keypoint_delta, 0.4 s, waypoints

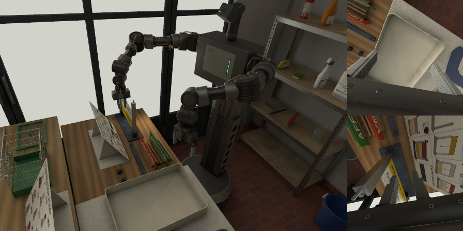R -282 865 1266, 0 100 3, -91 2 -42, 29. L 107 784 817, 0 100 0, 68 0 -73, 110. Base. Camera 1165, 4 59 81, 100 -7 0

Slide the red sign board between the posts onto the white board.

R605522405507498500509501496 L500500501 B500500500
